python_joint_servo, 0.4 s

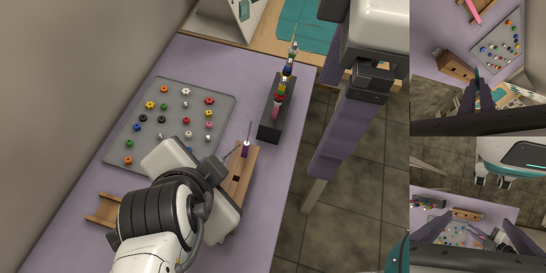R joints 122 38 -74 116 -50 107 -91, 287 -133 313, 0 0 -100, 0 100 0, 128. L joints 105 16 -111 99 -56 29 118, 412 -152 125, -4 -71 -70, 82 -43 38, 10. Torso joints 304. Base. Camera 355 151 605, 14 -59 -79, -96 -27 3
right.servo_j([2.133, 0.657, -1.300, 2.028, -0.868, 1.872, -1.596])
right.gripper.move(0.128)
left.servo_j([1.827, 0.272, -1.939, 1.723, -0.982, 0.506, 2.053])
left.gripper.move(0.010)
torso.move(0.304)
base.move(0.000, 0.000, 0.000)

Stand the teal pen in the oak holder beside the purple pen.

left.servo_j([1.976, 0.158, -2.061, 1.786, -0.818, 0.352, 2.602])
left.gripper.move(0.000)
